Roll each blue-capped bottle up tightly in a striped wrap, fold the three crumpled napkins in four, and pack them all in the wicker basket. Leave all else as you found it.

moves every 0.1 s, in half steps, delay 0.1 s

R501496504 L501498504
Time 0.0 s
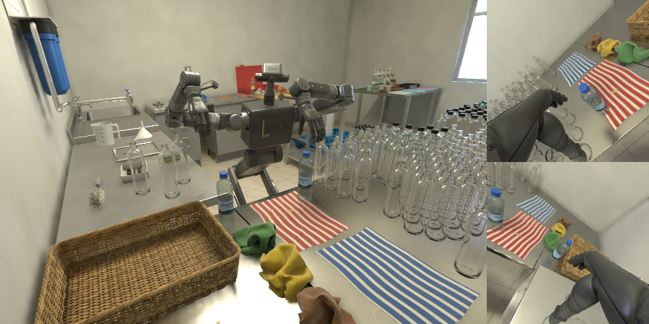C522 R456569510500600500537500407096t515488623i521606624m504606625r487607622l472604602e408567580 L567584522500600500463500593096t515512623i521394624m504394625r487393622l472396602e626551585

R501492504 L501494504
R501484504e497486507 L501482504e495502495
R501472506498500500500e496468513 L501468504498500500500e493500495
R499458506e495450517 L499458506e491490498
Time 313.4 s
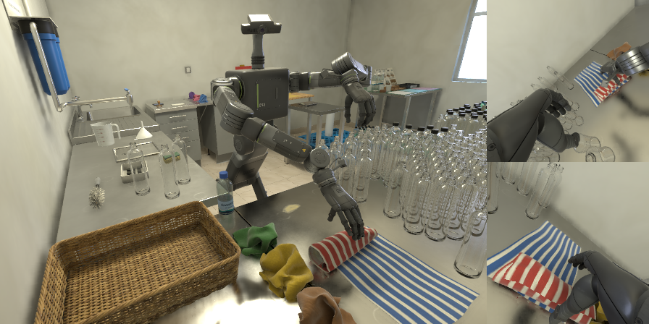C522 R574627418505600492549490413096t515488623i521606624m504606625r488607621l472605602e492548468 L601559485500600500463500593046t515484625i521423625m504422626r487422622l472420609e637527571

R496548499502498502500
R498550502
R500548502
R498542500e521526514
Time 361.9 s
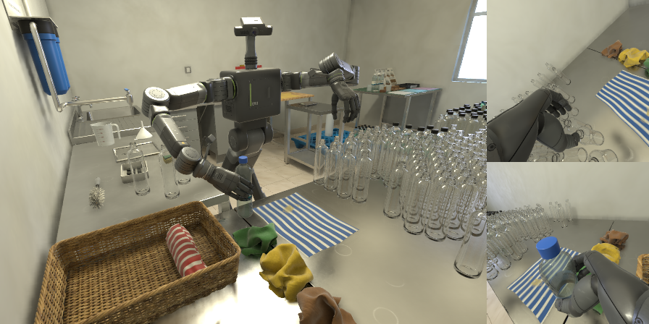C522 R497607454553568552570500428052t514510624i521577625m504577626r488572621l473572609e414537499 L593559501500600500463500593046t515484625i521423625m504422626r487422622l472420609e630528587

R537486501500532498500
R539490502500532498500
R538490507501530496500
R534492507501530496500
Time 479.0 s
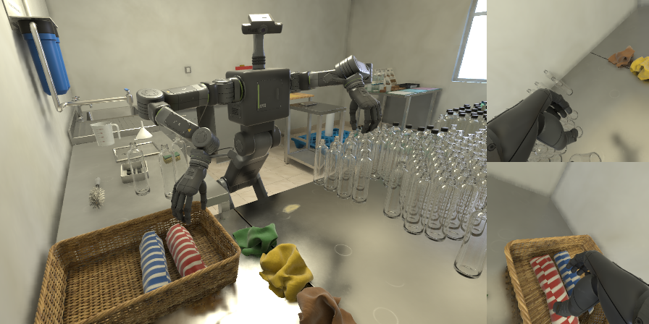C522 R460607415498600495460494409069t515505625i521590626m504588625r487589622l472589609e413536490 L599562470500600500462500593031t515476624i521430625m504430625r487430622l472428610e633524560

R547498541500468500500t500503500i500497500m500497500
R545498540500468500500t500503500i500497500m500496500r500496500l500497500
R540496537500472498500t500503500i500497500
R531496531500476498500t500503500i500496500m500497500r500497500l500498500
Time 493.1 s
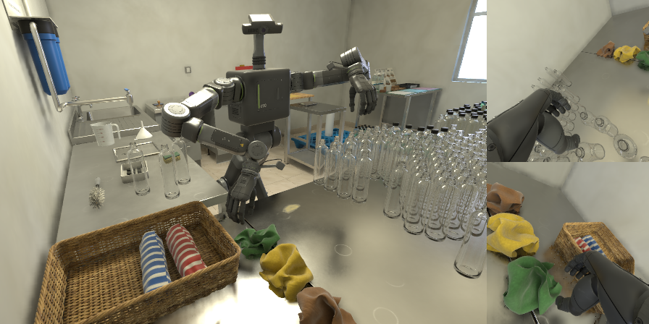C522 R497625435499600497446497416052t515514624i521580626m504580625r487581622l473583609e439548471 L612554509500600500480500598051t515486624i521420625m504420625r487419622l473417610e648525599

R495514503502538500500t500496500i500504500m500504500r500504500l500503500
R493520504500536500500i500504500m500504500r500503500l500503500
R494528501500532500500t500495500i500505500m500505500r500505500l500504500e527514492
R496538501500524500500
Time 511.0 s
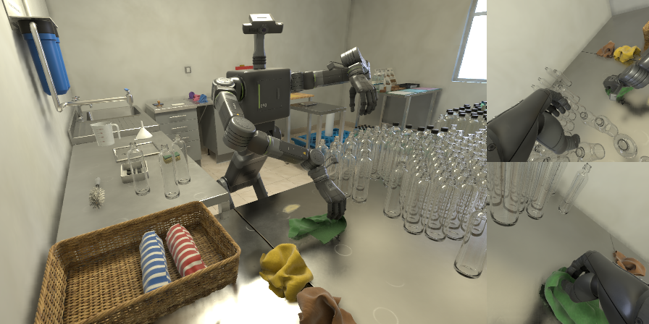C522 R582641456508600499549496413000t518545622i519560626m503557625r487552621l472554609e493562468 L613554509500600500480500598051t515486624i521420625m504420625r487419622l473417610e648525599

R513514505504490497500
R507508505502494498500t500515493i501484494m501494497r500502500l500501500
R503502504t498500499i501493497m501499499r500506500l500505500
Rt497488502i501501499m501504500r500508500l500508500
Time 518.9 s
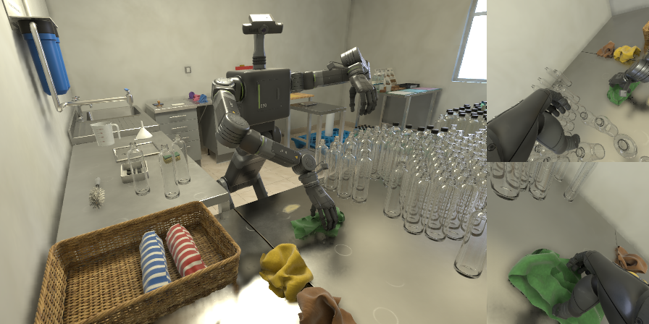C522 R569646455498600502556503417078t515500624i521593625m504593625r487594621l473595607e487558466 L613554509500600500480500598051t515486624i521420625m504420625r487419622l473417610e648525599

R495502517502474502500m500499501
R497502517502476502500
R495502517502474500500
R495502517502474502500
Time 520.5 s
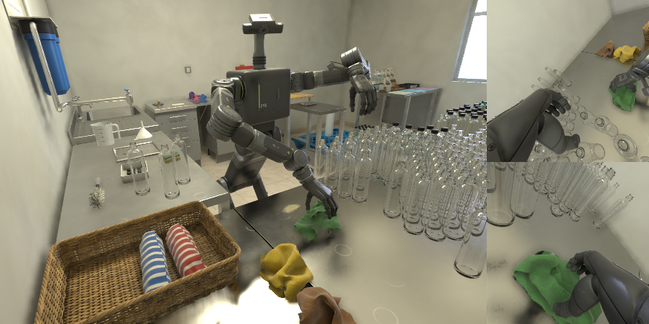C522 R568639464498600500587502451072t515504624i521590625m504591625r487589621l473592608e481551463 L613554509500600500480500598051t515486624i521420625m504420625r487419622l473417610e648525599

R487446474497518495500t500502500i500497500m500496500r500498500l500499500
R481460459497524496500t500500499i500499500m500497500l500499500
R477470447500526498500t499492500i500502500m500497500r500499500l500499500
R474482444500526498500l500498500
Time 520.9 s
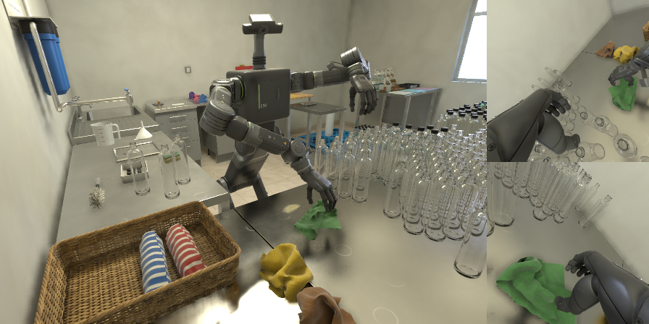C522 R566630457501600498580498440057t515513624i521584626m504586625r487586621l473588609e476546462 L613554509500600500480500598051t515486624i521420625m504420625r487419622l473417610e648525599

R474486442498526498500t500499500i500499500r500497500l500497500
R472492442498524498500t500503500e484490499
R472492442500524500500t501508499i500496500m500499500r500498500e492492500
R475494448500522500500t500501500i500499500e492494500
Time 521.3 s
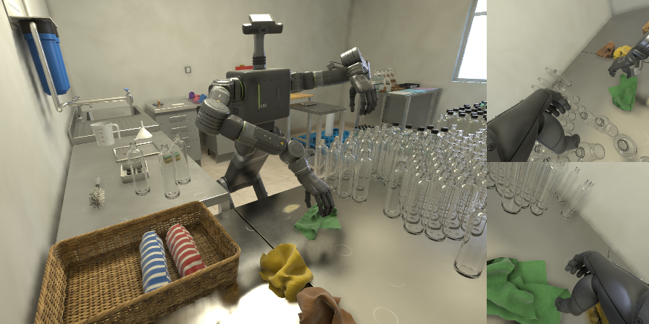C522 R561627445502600497568496427056t515513624i521583626m504584625r487583621l473585609e472545462 L612554509500600500480500598051t515486624i521420625m504420625r487419622l473417610e648525599

R480496459500518500500t500498500m500498500
R487498476
hold
hold
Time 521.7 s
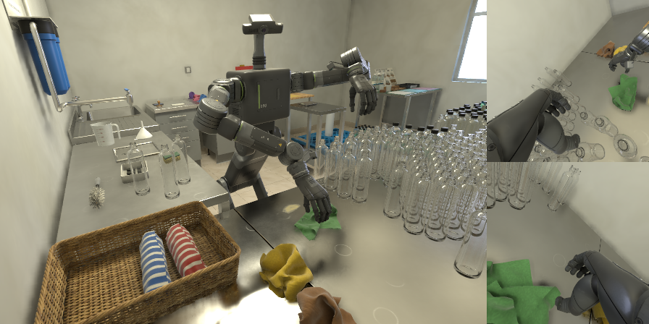C522 R557627438502600497560497420054t515513624i521582625m504582625r487583621l473584609e470544462 L612554509500600500480500598051t515486624i521420625m504420625r487419622l473417610e648525599

hold
R495506503500506500500
R487514505500512500500r500499500l500499500
R479524508500518500500i500499500m500499500
R477528507498518500500i500499500m499500500
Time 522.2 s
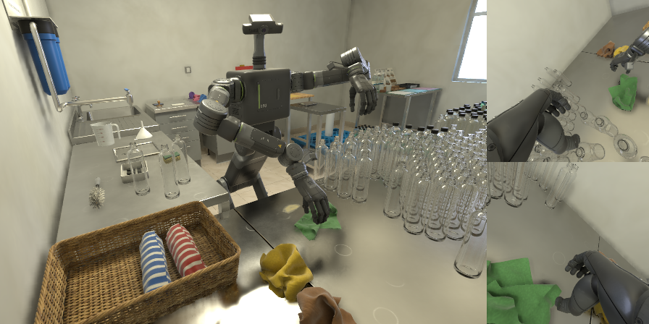C522 R556629438502600497556497417054t515513624i521582625m504582625r487582621l473584609e470545462 L613554509500600500480500598051t515486624i521420625m504420625r487419622l473417610e648525599

R479534506498518500500t500505500i500498500m500499500
R483536506500516500500t500501500i501500500m500500501r500499500
R487538505500512500500i500499500m500499500
R490538502500508500500
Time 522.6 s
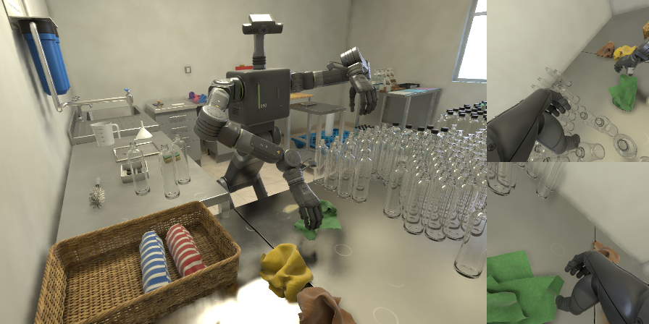C522 R552636439501600497546497411051t515515624i521580626m504581626r487581621l473583609e470550463 L612554509500600500480500598051t515486624i521420625m504420625r487419622l473417610e648525599

R496538503500506500500e511518504
R498538502e515520505
R500532502e513520505
R498528502500502500500e509518504
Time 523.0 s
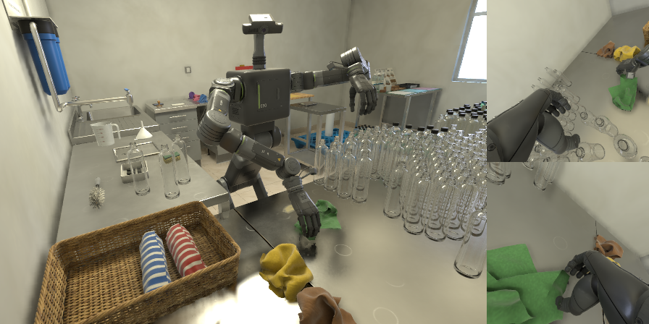C522 R551644440501600497543497410052t515514624i521580626m504581625r487581621l473583609e472555464 L612554509500600500480500598051t515486624i521420625m504420625r487419622l473417610e648525599

R498516502e507510503
Ri500501500
hold
hold
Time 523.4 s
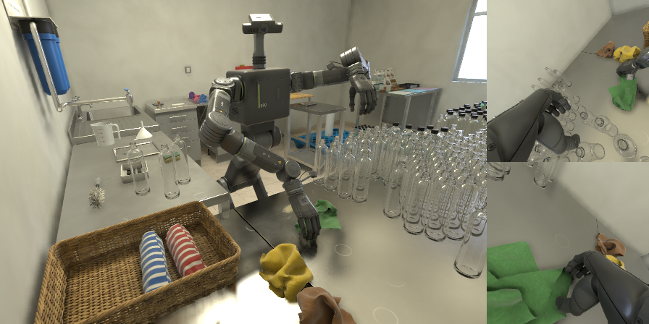C522 R551646440501600497542497409052t514513624i521580626m504581625r487581621l473583609e473556464 L612554509500600500480500598051t515486624i521420625m504420625r487419622l473417610e648525599

hold
R496506503496500499500t501501500i500499500r500496500l499495500
Rt501511500i500495500m500498500r500494500l499494500
R496506503493500497500t502522497i500489499m500494499
R496508501493500497500t503532492i500484497m500491498r500497500l500497500
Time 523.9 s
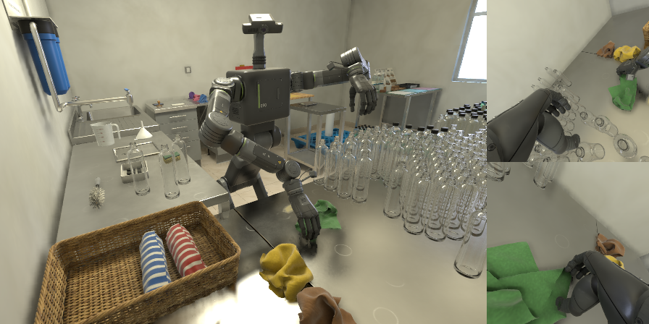C522 R551646440502600496542496409050t514514624i521579626m504580625r487578621l472579609e473557465 L612554509500600500480500598051t515486624i521420625m504420625r487419622l473417610e648525599

R496506501493500497500t503528491i500484496m500489498r500495500l500495500
R496502501493500497500t501513496i500490498m500491499r500493500l500493500
R496498503495500497500t498480507i500506503m500500502r500497500l500497500
R496498503495500497500t498484507i500506503r500496500l500496500
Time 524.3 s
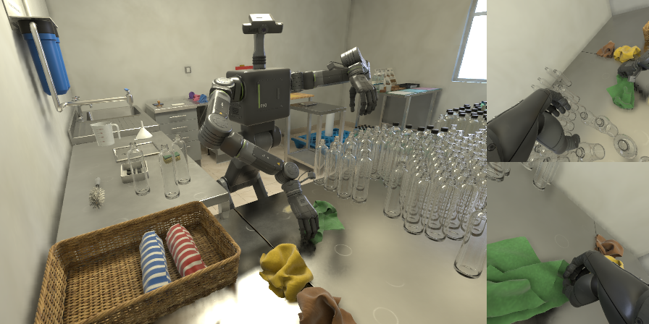C522 R551647440503600492542492410003t517547616i521561622m504568623r487571621l472573609e472558465 L613554509500600500480500598051t515486624i521420625m504420625r487419622l473417610e648525599

R498498502495500497500t500497503i500500501m500500501r500495500l500495500
R497504505496500499500t501511497i500492498m500496499l500495500
R498504502496500499500t502516495i500489497m500494499r500496500l500496500
R498502500496500499500t501511496r500497500l500497500
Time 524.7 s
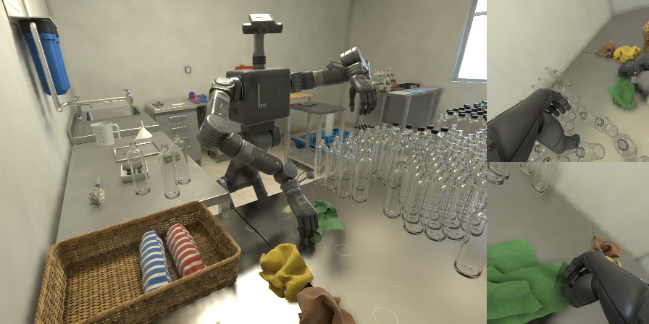C522 R551647440505599489542488410011t516540621i521563624m504568625r487566621l472568609e471559465 L612554509500600500480500598051t515486624i521420625m504420625r487419622l473417610e648525599

Rt500502500i500497500r500497500l500497500
R498498502t498481506i500507503m500500502r500502500l500502500
Ri500509503
Rt499488504i500505502m500499501r501500500l500499500
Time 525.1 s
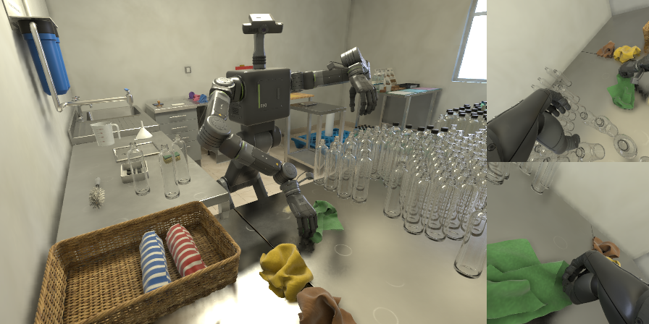C522 R551647440505599487542486410003t516544621i521559624m504564625r487563621l472565609e471560466 L612554509500600500480500598051t515486624i521420625m504420625r487419622l473417610e648525599

R496504503500500500500t500495502i500498500m500499500r500495500l500495500
Rt500501500i500494498m500499499r500494500l500494500
Rt500502500m500499499r500495500l500496500
Rt500499500i500498499
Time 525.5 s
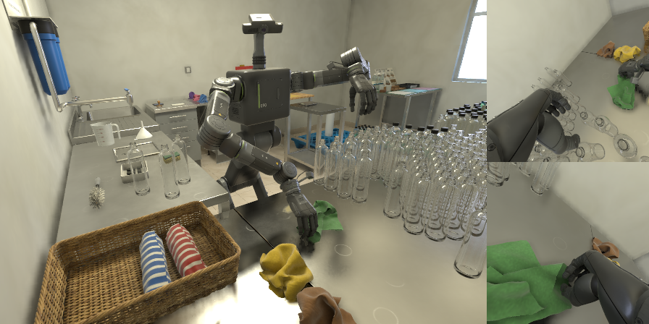C522 R551646440506599487542486410009t515538622i521562625m504564625r487560622l472562609e471560466 L613554509500600500480500598051t515486624i521420625m504420625r487419622l473417610e648525599

Rt501504499i500497499m500498499
Rt501511496i499493498m500496499
Rt502517493i499490497m500494498
Rt501513495l500499500
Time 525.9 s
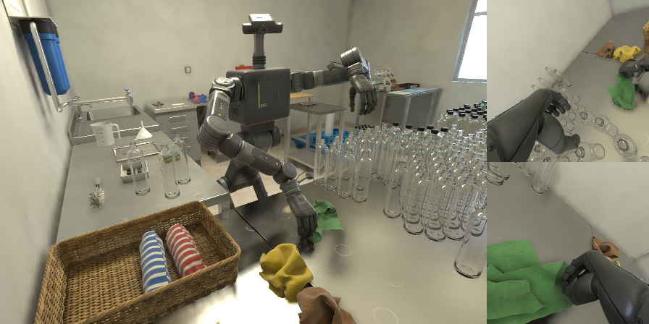C522 R551647440506599487542486410000t516545621i521557623m504561624r488558622l472560609e471560466 L613554509500600500480500598051t515486624i521420625m504420625r487419622l473417610e648525599

Rt501508497r500499500
Rt503513494i500490496m500497499r500498500l500498500
Rt500488505i501503502m500503503r500499500l500499500
Rt500491503i500503501m500504502r500499500l500499500
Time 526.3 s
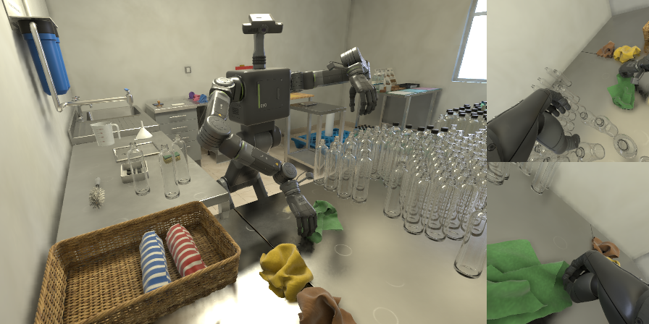C522 R551647440506599487542486410000t515549620i521557624m504556623r488557622l472559609e471560466 L612554509500600500480500598051t515486624i521420625m504420625r487419622l473417610e648525599

Rt501502500i500497500m500500501r500499500l500499500
Rt500497503i500497501m500496501r500495500l500495500
Rt500496503m500496501l500495500
Rt500497502i500496500m500496500r500495500l500494500
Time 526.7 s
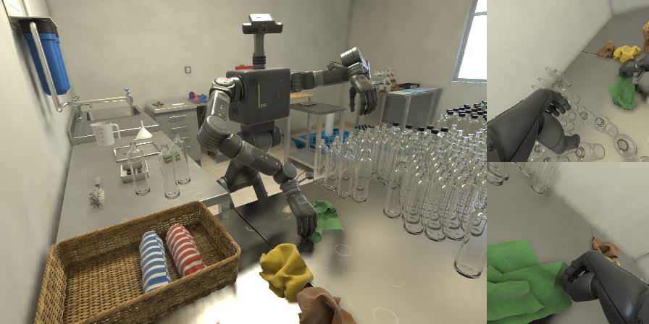C522 R551647440506599487541486410000t515546623i521557626m504557625r488554622l472556609e471560466 L613554509500600500480500598051t515486624i521420625m504420625r487419622l473417610e648525599

Rt500500502i500493500m500495500r500495500l500494500
Ri500493499m500495500r500495500
Rt500501501i500492498m500495500
Rt500501500
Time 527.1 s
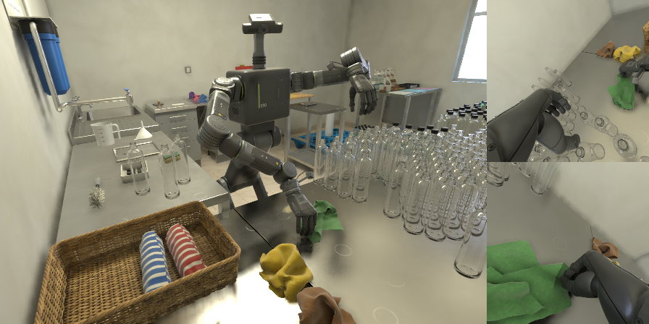C522 R551646440506599487541486410000t515546624i522555627m504552626r488547622l472549609e471560465 L612554509500600500480500598051t515486624i521420625m504420625r487419622l473417610e648525599

Rt501513495i498486495m501494497
R496506503t503524489i497481492m501491495
Rt504531484i497477490m501490494
Rt504530485m501490495
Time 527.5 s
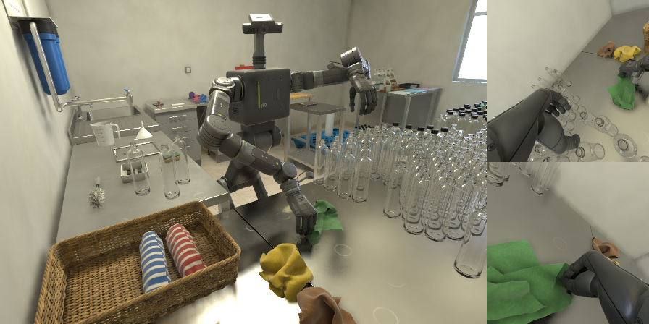C522 R551646440506599487541486410000t515548624i523553626m504550625r488547622l472549609e471560465 L613554509500600500480500598051t515486624i521420625m504420625r487419622l473417610e648525599

Ri496479491
hold
hold
R498492500504500501500
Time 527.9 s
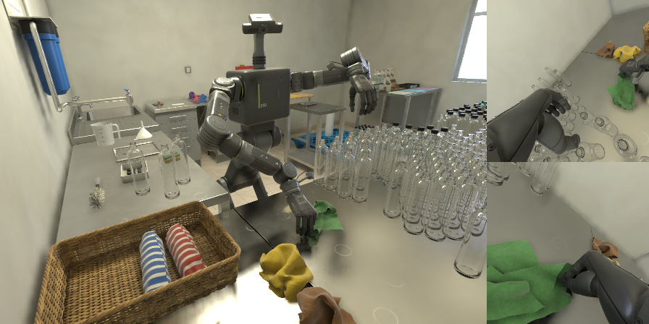C522 R551647440506599487541486410000t514550624i522552626m505549625r488547622l472549609e471560466 L612554509500600500480500598051t515486624i521420625m504420625r487419622l473417610e648525599

R498482500507500503500t504520490i498484493m500494497r500501500l500501500
R500472498507500503500t502502498i499496498m500502499r500507500l499505500
R500468500t501495501i498498499m499500500r500504500l500504500
R498478498504500501500t500487501i496506500m500505500r500507500l500507500
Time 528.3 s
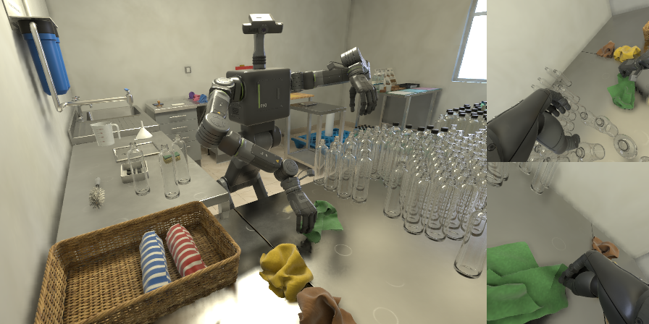C522 R551643439504599491542490410000t515550623i524551626m504551625r488550622l472551609e471557465 L613554509500600500480500598051t515486624i521420625m504420625r487419622l473417610e648525599

R497488496504500501500t501491502i498502500m500502500r500503500l500504500
R497496496505500503500t501487502i499507500m500507500r500508500l500507500e507490496
Rt501493502i499502500m500503501r500502500l500503500e507490496
R500498498502500502500t500492500i499506500m500507500r500506500l500507500
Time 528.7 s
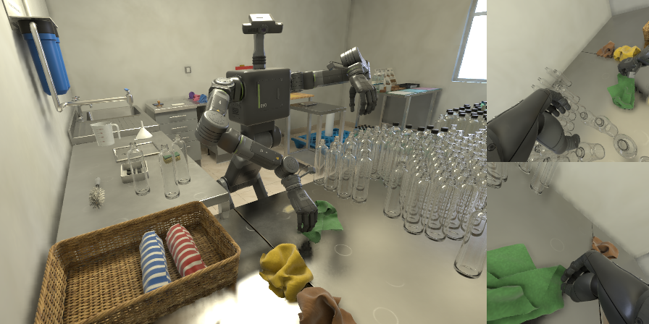C522 R551641439503600494542493409003t515538625i522556626m504556625r488557622l472558609e470555464 L612554509500600500480500598051t515486624i521420625m504420625r487419622l473417610e648525599

R500498498504500501500t500498500i500501500m500502500r500501500l500502500
R497498496t500493500i500506500m500506500r500506500l500506500
R498498498504498501500t500498500i500502500m500501500r500502500l500501500
R497498496t500494500i500507500m500506500r500507500l500506500
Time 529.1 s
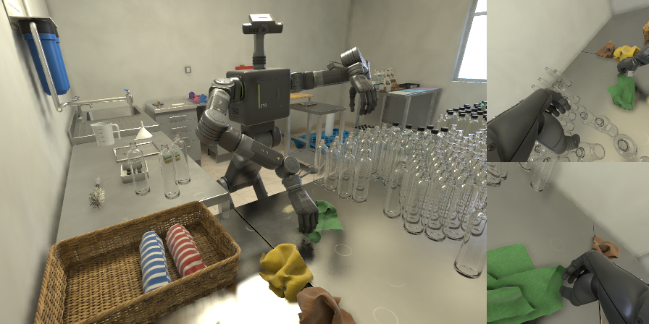C522 R551641438502600496542495409014t515533625i521561626m504561625r488561622l473564609e471554464 L612554509500600500480500598051t515486624i521420625m504420625r487419622l473417610e648525599

R497498496502500502500t500490500i500510500m500510500r500509500l500509500
Rt500485500i500515500m500513500r500515500l499515500
Rt500485500i500514500m500514500r500511500l500514500
Rm500510500r500509500
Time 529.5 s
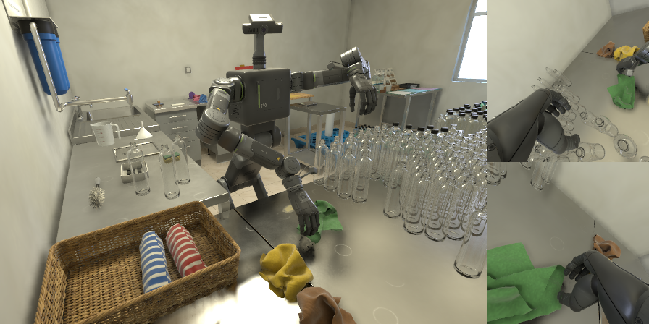C522 R550641438501600497542497409038t515520625i521574626m504573625r488574622l472577610e471553464 L612554509500600500480500598051t515486624i521420625m504420625r487419622l473417610e648525599

Rr500505500
hold
Rt501501500i500499500m500499500r500499500l500499500
R504500501t501500500i500501500m500501500r500501500l500501500
R510502500500498500500m500501500r500501500
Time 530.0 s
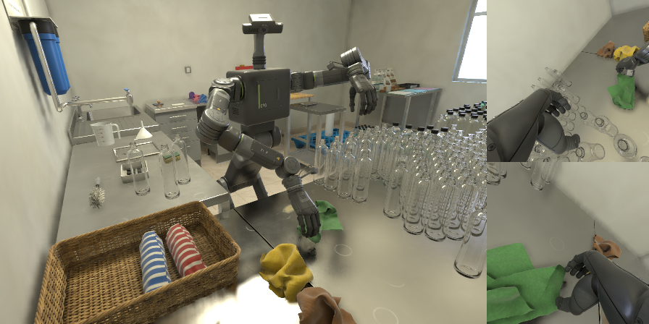C522 R550641438501600497542497409052t515513625i521580626m504580625r488580622l473582609e471553464 L612554509500600500480500598051t515486624i521420625m504420625r487419622l473417610e648525599

R514504499t500499500
R516508497502498500500r500501500
R512514498500498500500
R506518499
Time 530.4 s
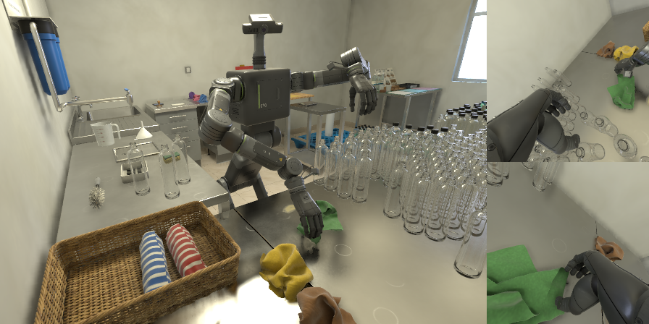C522 R553643437501600498543498410053t515513625i521581626m504581625r488581622l473583609e473554464 L612554509500600500480500598051t515486624i521420625m504420625r487419622l473417610e648525599

R500520502
R498516500500500500500
R498510500
hold
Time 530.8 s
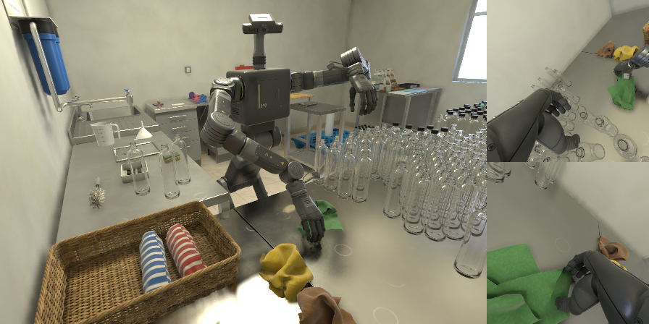C522 R554646437501600498544498410054t515512625i521581626m504581625r487582622l473583609e475556464 L612554509500600500480500598051t515486624i521420625m504420625r487419622l473417610e648525599

hold
hold
Rr500497500l500497500
Rt501509499i500496499m500497499r500494500l500494500
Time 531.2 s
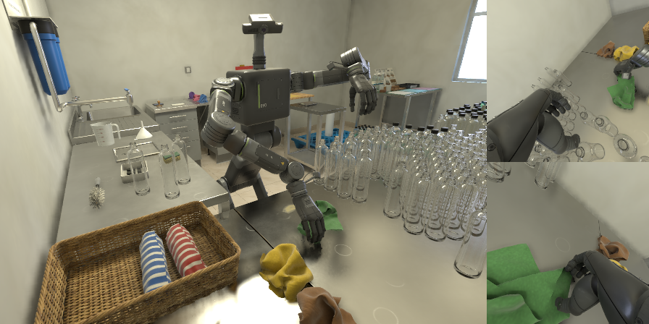C522 R554646437501600499544498410054t515512624i521581626m504581625r487582622l473583609e475556464 L613554509500600500480500598051t515486624i521420625m504420625r487419622l473417610e648525599

Rt502520497i500490499m500494499
Rt503531493i499484497m500491498r500496500l500497500
Rt502529492i499484497m500490498r500495500l500496500
R498504500498500498500t501520494i500487498m500490499r500493500l500493500
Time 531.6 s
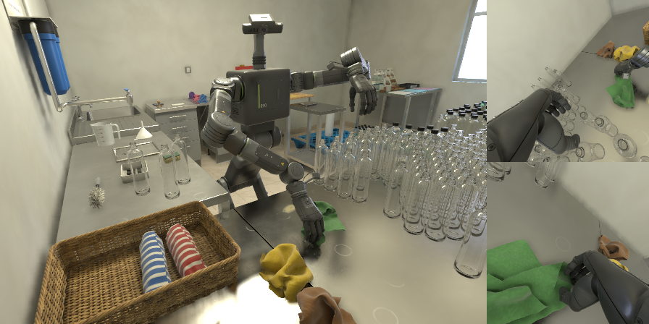C522 R554647437501600498544498410019t517536620i521568623m504573624r488575622l473577609e475557464 L613554509500600500480500598051t515486624i521420625m504420625r487419622l473417610e648525599

Rt500507498m500493500r500492500l500492500
R497500505t500500502i500496500m500495501r500492500l500492500
Rt499496503i500498500r500493500l500493500
Rt499493504i500499501r500494500l500494500
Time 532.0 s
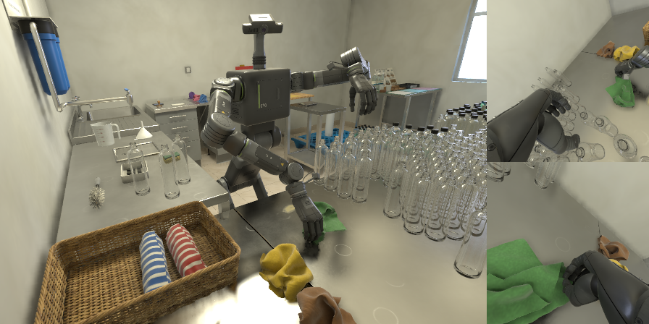C522 R554647437501600497544497410001t517546618i521560623m504564623r488565622l473568610e475557465 L612554509500600500480500598051t515486624i521420625m504420625r487419622l473417610e648525599

Rt499492503i500500501m500499501r500496500l500496500
Rt499493503i500502501m500500501r500497500l500497500
Rt499494502i500503501m500500501r500498500l500498500
Rt500494502l500498500
Ri500502501r500499500
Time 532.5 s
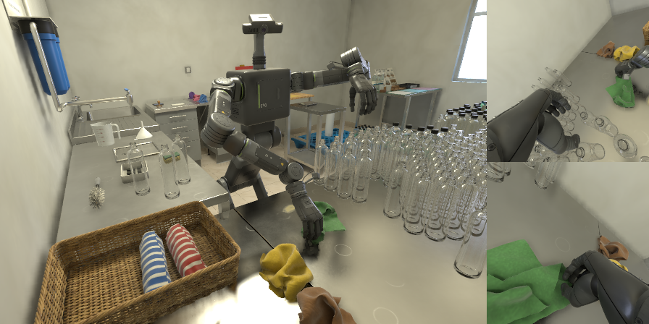C522 R554647437502600497544497410008t516538622i521560624m504562624r488559622l473562609e475557465 L613554509500600500480500598051t515486624i521420625m504420625r487419622l473417610e648525599

Rt500494502i500502501m500501501
R496504503498500500500
R496502503t499494502i500502501m500501501r500503500l500503500
Rt499494502r500505500l500505500
Rt499493502
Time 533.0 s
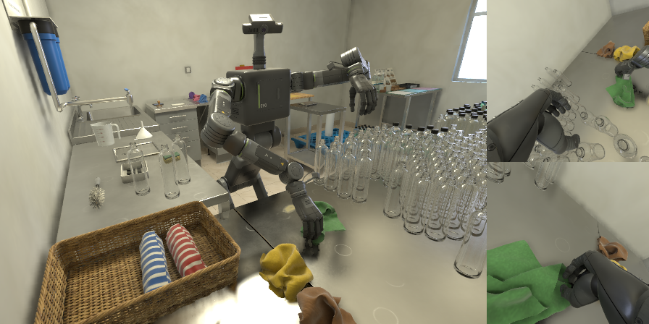C522 R554646437502600496544496410013t515535623i521563625m504563625r488560622l473562610e475557465 L613554509500600500480500598051t515486624i521420625m504420625r487419622l473417610e648525599

Rt500495502r500500499l499500500
Rt500501500i500497499m500498499r500495500l500495500
Rt501506499i500495499m500497499
Rt501508498i500494499m500497499r500496500l500496500
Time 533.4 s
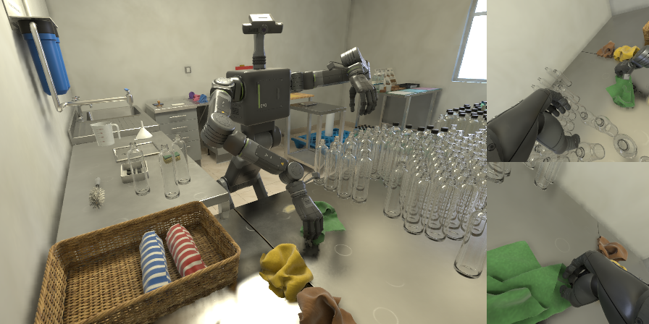C522 R554646437502600497544496410012t515535623i521561625m504563625r487560622l473562610e475557465 L613554509500600500480500598051t515486624i521420625m504420625r487419622l473417610e648525599

Rt501509497i500495498m500497499
Rt501509497i500494498m500496499r500498500l500498500
Rt500506498i500497499
Rt500507498i500496499
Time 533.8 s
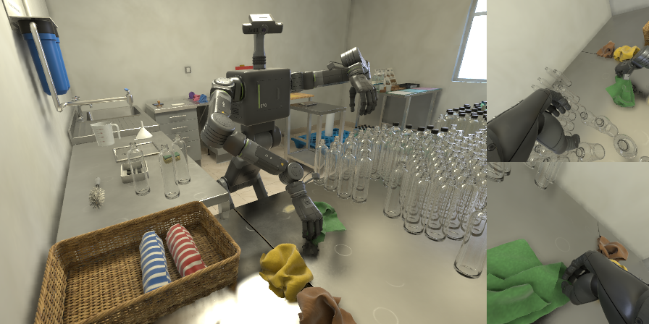C522 R554647437501600496544496410000t516543621i521557624m504558624r488557622l473559610e475557465 L613554509500600500480500598051t515486624i521420625m504420625r487419622l473417610e648525599

Rt501510496i500494498m500498499r500499500l500499500
Rt501512494i499492497m500497499r500498500l500499500
Rt502514494i499490497l500499500
Rt502516492i499489496m500497499
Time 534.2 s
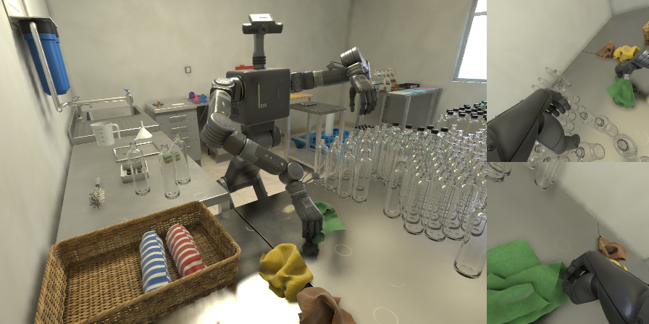C522 R554647437502600496544496410000t515545621i521557624m504556623r488555622l473557610e475557465 L612554509500600500480500598051t515486624i521420625m504420625r487419622l473417610e648525599

Rt503519491i500487495m501496499l500499500
Rt503520490i500486495r500499500
Rm500496499l500499500
R498500502500500500500m500495498r500499500l500498500
Rt503520490i498486494r500499500
Rm500495498r500498500
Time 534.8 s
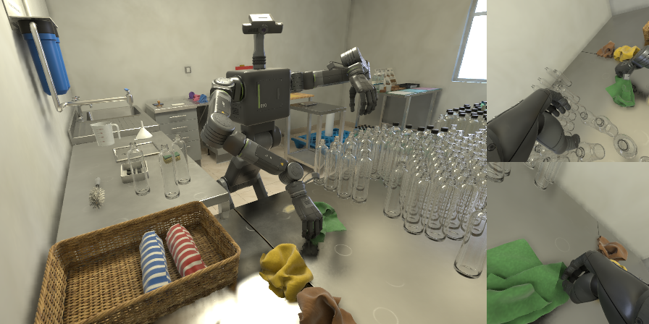C522 R554647437502600496544496410000t515546621i522556624m504555624r488553622l473555610e475557465 L613554509500600500480500598051t515486624i521420625m504420625r487419622l473417610e648525599

hold
hold
R496496501m501495498l500499500
R496490501i498485494
R498484500
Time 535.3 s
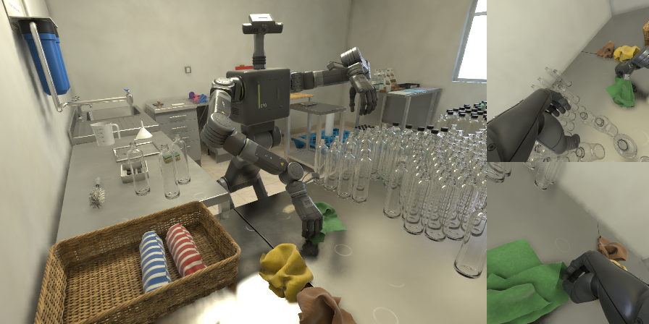C522 R554647437502600496544496410000t515546621i522556624m504554624r488552622l473554610e475557465 L612554509500600500480500598051t515486624i521420625m504420625r487419622l473417610e648525599

R500480500t504520490
R498478502e499486496
R498476502m500494498e495480495
R498474502t504521490
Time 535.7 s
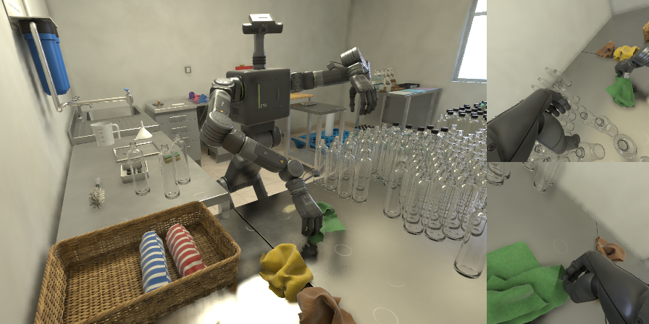C522 R554644437501600496544496410000t515546621i521556625m504555624r488552622l473554610e474555464 L612554509500600500480500598051t515486624i521420625m504420625r487419622l473417610e648525599

R498478502i499484494
R500484500t504521489r500499500l500499500
Rt504522489i499483493m501493497
Ri499483493r500498500l500498500
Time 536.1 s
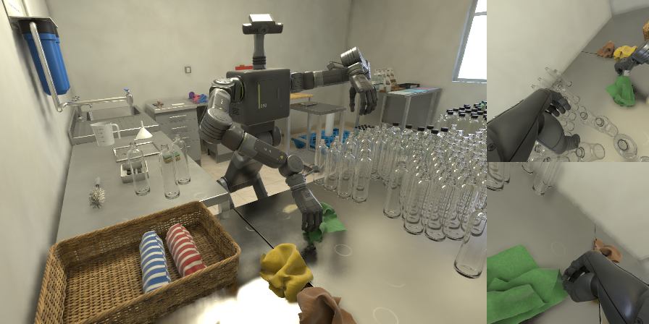C522 R554640437501600496544496410000t514546622i521556625m503554624r488551622l473554610e473553463 L612554509500600500480500598051t515486624i521420625m504420625r487419622l473417610e648525599

R498498502r500499500
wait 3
R496494501
R494488501
R492480502500498500500
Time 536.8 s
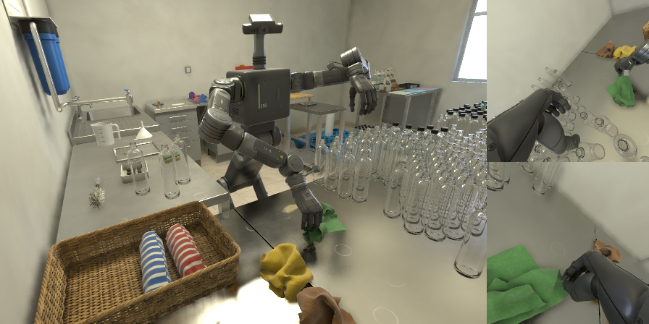C522 R554639437501600496544496410000t514546622i520556625m504554624r488550622l473552610e473553463 L612554509500600500480500598051t515486624i521420625m504420625r487419622l473417610e648525599

R490476502
R486474501500498500500
R482472504500496500500
R480472502
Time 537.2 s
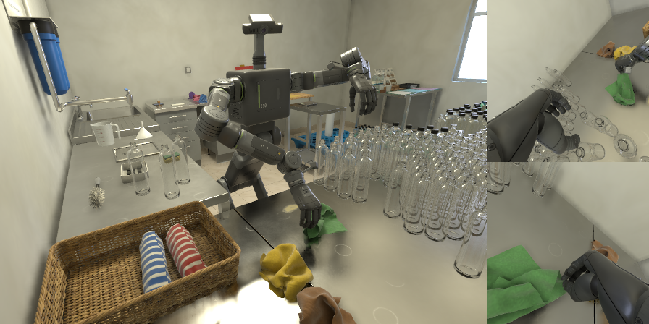C522 R552635437501600496545496411000t514546622i520556625m504554624r488550622l473552610e470550463 L612554509500600500480500598051t515486624i521420625m504420625r487419622l473417610e648525599

R480472502500496500500
R476474501
R474478501502498500500e478480500
R474480501504496501500
